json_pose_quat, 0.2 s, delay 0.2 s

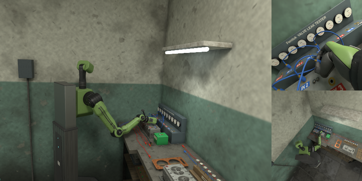R 712 -302 908, 81 40 -42, 44 -90 0, 0, tips 14 36 106, 19 56 110, 6 46 62, -10 44 55. Base. Camera -681 -1426 1513, 69 71 -16, 72 -69 5
{"arm": {"position": [0.712, -0.302, 0.908], "rotation": [0.120, -0.822, -0.191, -0.523], "gripper": 0.000, "thumb": [0.014, 0.036, 0.106], "index": [0.019, 0.056, 0.110], "middle": [0.006, 0.046, 0.062], "ring": [-0.010, 0.044, 0.055]}, "base": [0.000, 0.000, 0.000]}

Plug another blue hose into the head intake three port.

{"arm": {"position": [0.704, -0.300, 0.905], "thumb": [0.021, 0.061, 0.089], "index": [0.025, 0.030, 0.088]}}
